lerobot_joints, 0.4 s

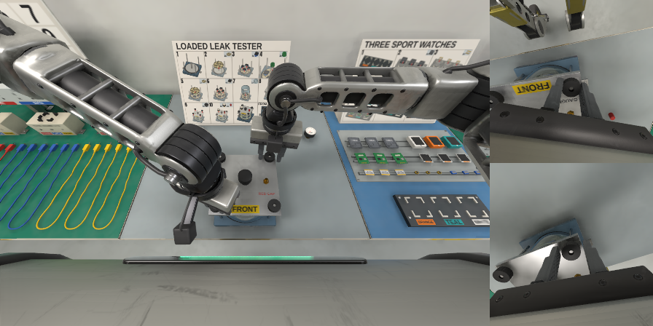R joints 80 30 -92 112 -101 87 92, 370 -71 144, 0 0 -100, -16 -99 0, 40. L joints 97 23 -113 139 -101 72 92, 229 70 144, 0 1 -100, 40 92 0, 28. Torso joints 465. Base. Head 0 58. Camera 109 0 524, 53 0 -85, 0 -100 0
{"right_j1.pos": 79.9, "right_j2.pos": 29.9, "right_j3.pos": -91.9, "right_j4.pos": 112.2, "right_j5.pos": -100.8, "right_j6.pos": 87.0, "right_j7.pos": 92.1, "right_grip.pos": 37, "left_j1.pos": 97.2, "left_j2.pos": 23.2, "left_j3.pos": -113.0, "left_j4.pos": 138.5, "left_j5.pos": -100.8, "left_j6.pos": 72.1, "left_j7.pos": 92.0, "left_grip.pos": 26, "t1.pos": 465.4, "forward.pos": 0.0, "left.pos": 0.0, "turn_left.pos": 0.0, "pan.pos": 0.0, "tilt.pos": 58.0}

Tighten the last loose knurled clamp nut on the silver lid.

{"right_j1.pos": 82.3, "right_j2.pos": 29.8, "right_j3.pos": -94.3, "right_j4.pos": 112.2, "right_j5.pos": -99.4, "right_j6.pos": 85.1, "right_j7.pos": 37.0, "right_grip.pos": 37, "left_j1.pos": 100.9, "left_j2.pos": 21.9, "left_j3.pos": -116.0, "left_j4.pos": 138.4, "left_j5.pos": -99.5, "left_j6.pos": 68.1, "left_j7.pos": 36.7, "left_grip.pos": 16, "t1.pos": 465.1, "forward.pos": 0.1, "left.pos": 0.0, "turn_left.pos": 0.0, "pan.pos": 0.1, "tilt.pos": 58.0}
